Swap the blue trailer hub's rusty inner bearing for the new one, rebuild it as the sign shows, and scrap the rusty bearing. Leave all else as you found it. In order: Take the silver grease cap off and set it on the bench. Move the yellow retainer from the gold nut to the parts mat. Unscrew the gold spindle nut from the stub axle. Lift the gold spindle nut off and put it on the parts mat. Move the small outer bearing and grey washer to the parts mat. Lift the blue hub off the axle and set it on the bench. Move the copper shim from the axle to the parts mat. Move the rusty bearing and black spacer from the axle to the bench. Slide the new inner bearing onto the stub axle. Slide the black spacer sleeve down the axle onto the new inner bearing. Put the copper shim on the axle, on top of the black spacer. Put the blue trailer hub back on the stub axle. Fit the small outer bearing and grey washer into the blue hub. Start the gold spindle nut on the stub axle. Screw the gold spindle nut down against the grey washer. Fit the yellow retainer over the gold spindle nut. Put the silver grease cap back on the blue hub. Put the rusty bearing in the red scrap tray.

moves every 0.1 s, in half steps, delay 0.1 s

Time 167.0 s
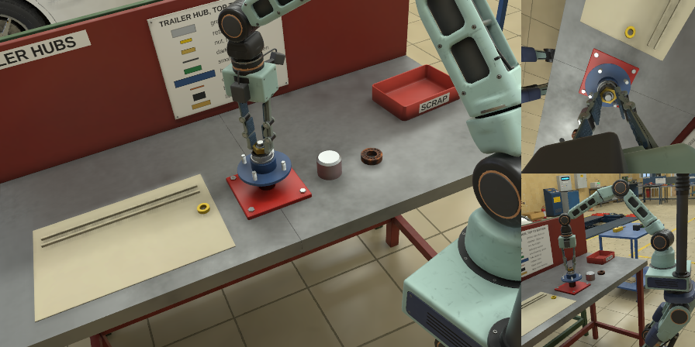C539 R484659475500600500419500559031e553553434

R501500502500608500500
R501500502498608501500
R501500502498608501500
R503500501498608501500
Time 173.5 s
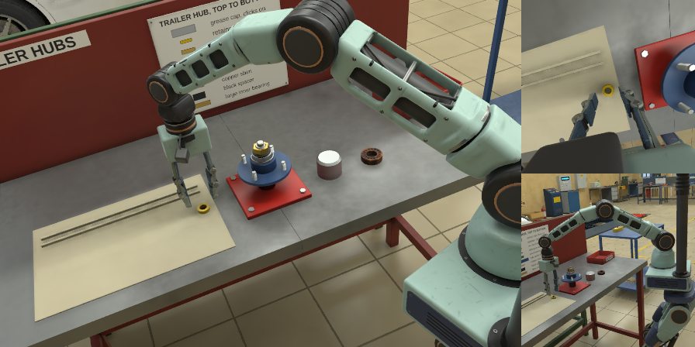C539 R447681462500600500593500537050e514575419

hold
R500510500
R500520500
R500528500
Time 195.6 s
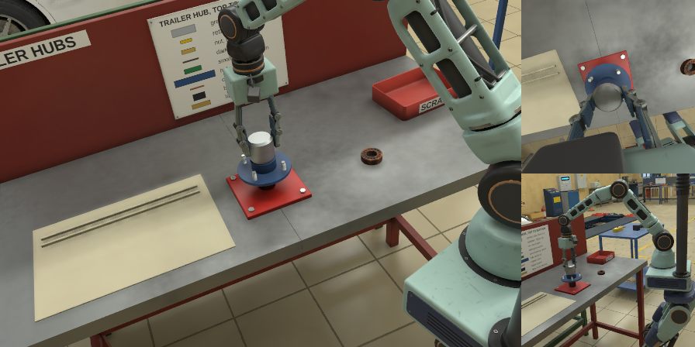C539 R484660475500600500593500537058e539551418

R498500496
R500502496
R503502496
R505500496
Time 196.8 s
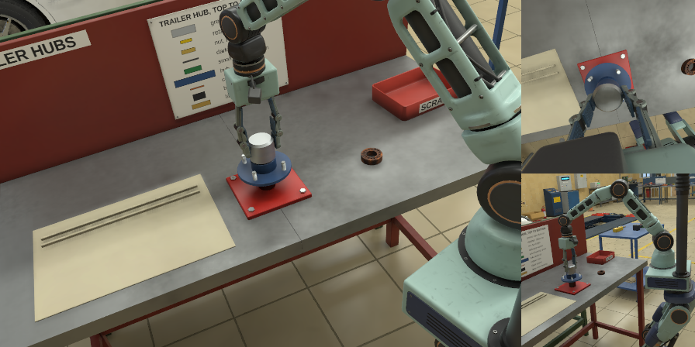C539 R484660475500600500593500537058e539551418

R499502503
R500502500
hold
hold
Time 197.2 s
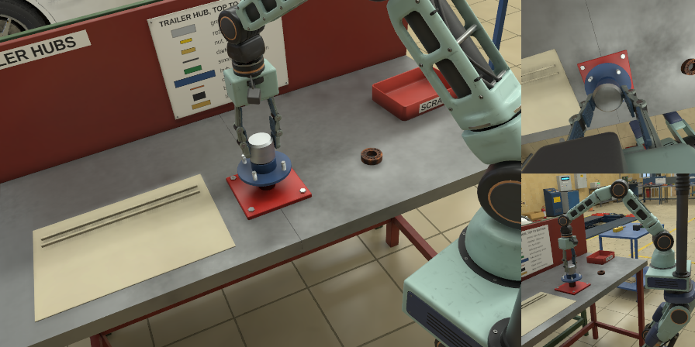C539 R484660475500600500593500537058e539551418

R501508502
R501516502
R501522502
R501530502
R501530502
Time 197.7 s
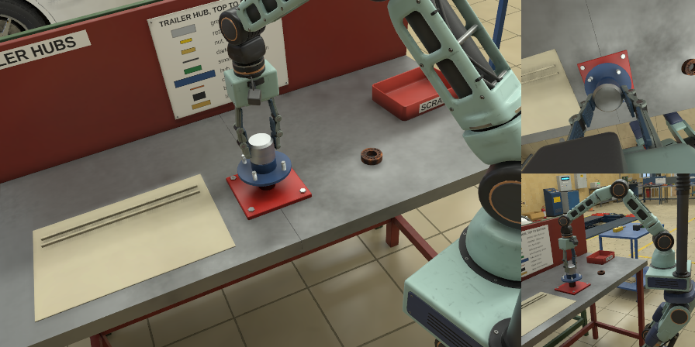C539 R484660475500600501593500537058e539551418

hold
hold
hold
R501512502
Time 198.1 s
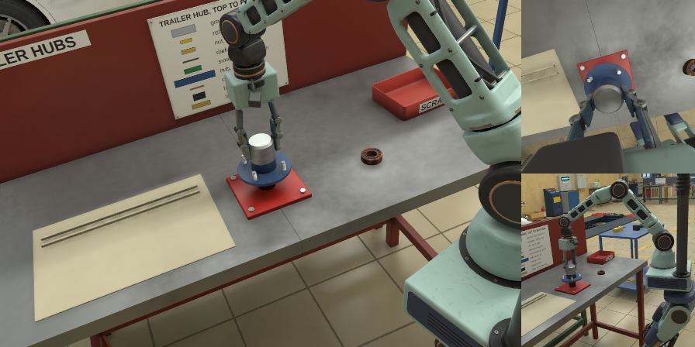C539 R484661475500600501593500537058e539552419

R501504502
R501500502
R501496502500500500500
R501494502
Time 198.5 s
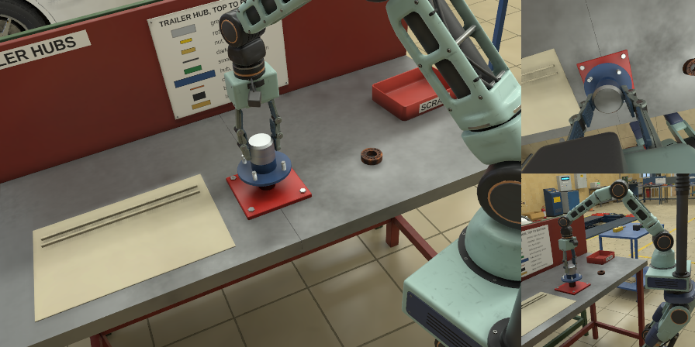C539 R484661475500600500593500537058e539552419

hold
hold
R501494502500500500522
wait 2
R499502498
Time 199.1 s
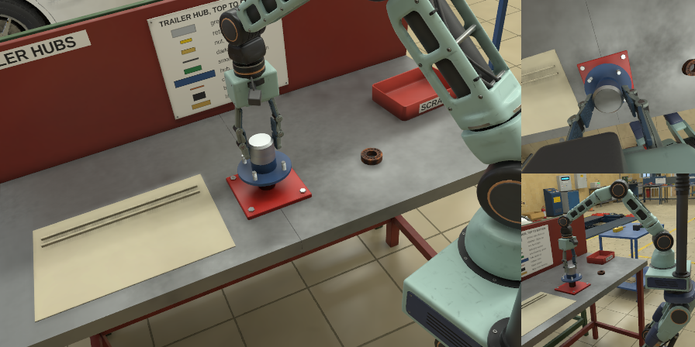C539 R484660476500600500593500537067e539551419

hold
hold
hold
hold
R500486500
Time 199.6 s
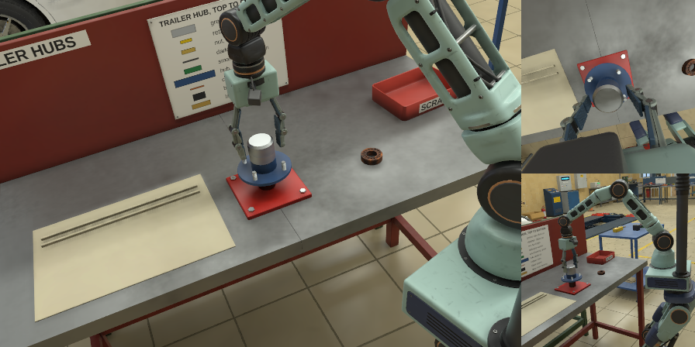C539 R484661475500600500593500537080e539551418

R502468499500500500490
R502440499
R504422500
R522428505
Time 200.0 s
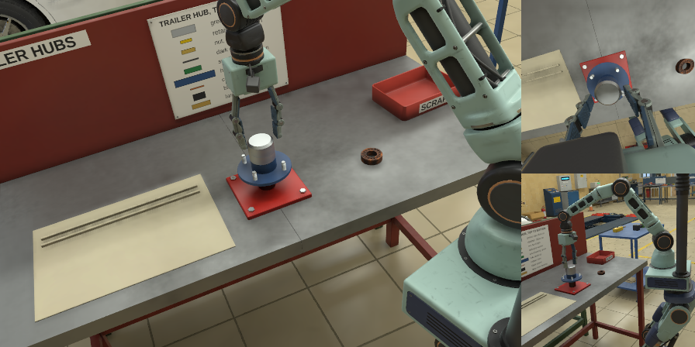C539 R485651475500600500593500537070e541549417

R545452514
R570488521
R590516525
R595536527
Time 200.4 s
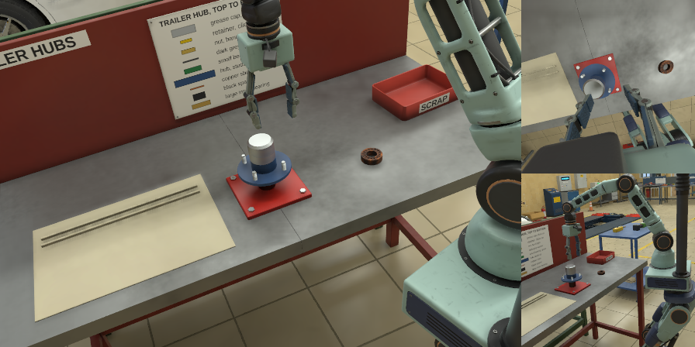C539 R496644478500600500593500537070e548545414

R593546526
R590554525
R588556526
R588558526
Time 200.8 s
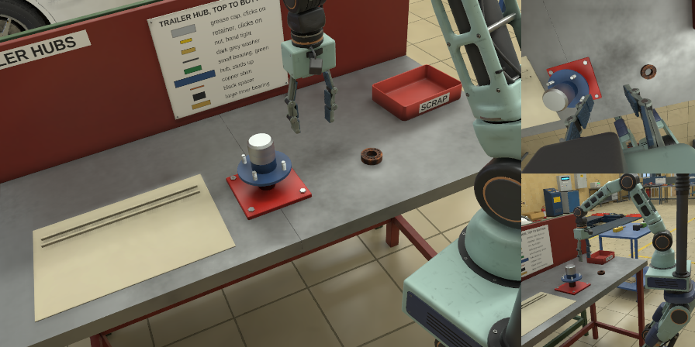C539 R517654484500600500593500537070e555543416

R587562524
R587564524
R586562525
R580562523
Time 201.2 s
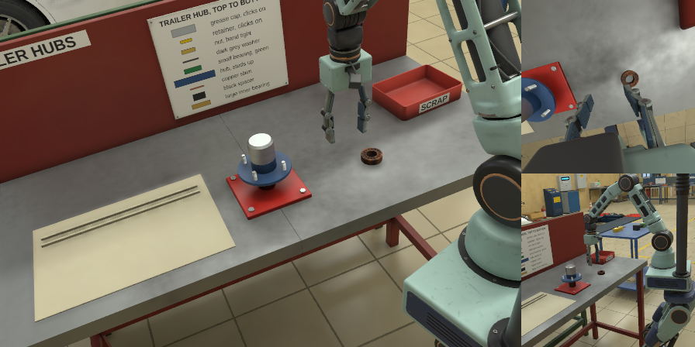C539 R536668489500600500593501537070e558544422

R572558521502500499500
R553542514
R533526508
R515512504
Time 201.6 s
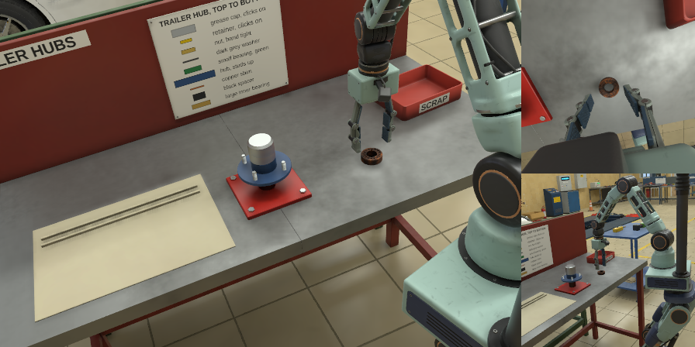C539 R549678493499600500593501537070e561548430

hold
hold
hold
hold
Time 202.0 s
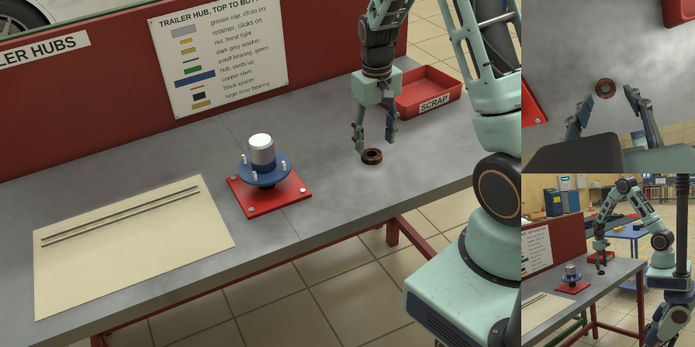C539 R550679493500600500593500537070e562548431

hold
R493512503
R489526505
R490538503
R496540500e481518520
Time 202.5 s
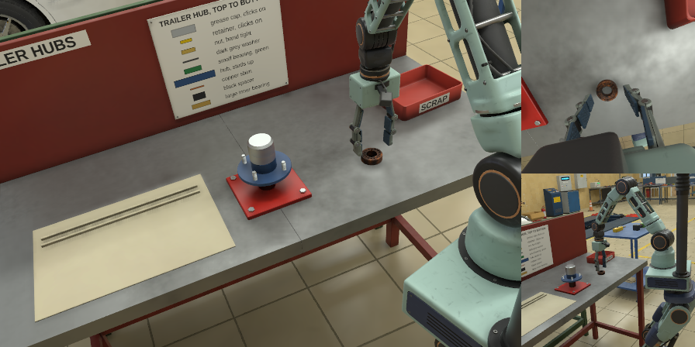C539 R549682494500600500593500537070e561550432

R500528500e486514513
R500512500e495506504
Re501502502
R500500500
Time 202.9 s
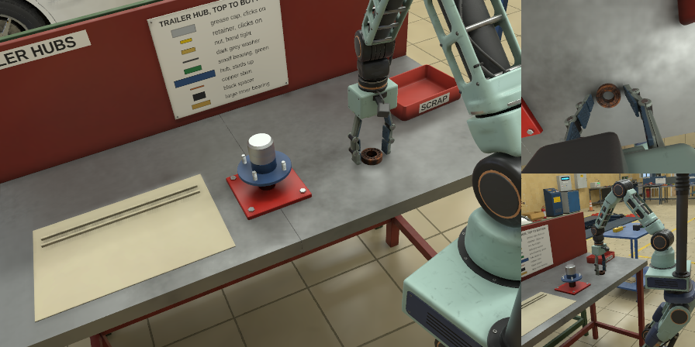C539 R549688494500600500593500537070e558553435

hold
R502500499500500500460
R500500500500500500460
R500500500500500500460
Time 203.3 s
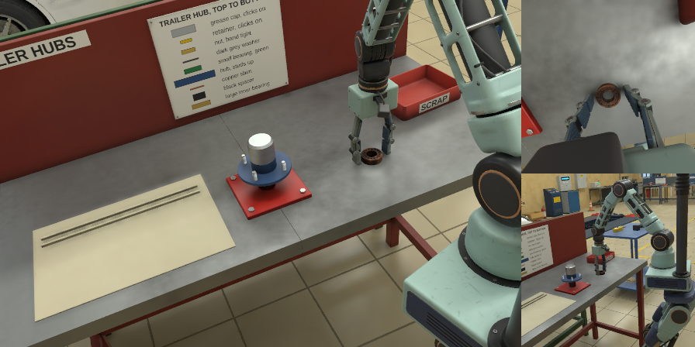C539 R549688494500600500593500537066e558553436

R500500500500500500460
R500500500500500500460
R500500500500500500490
R500500500500500500490
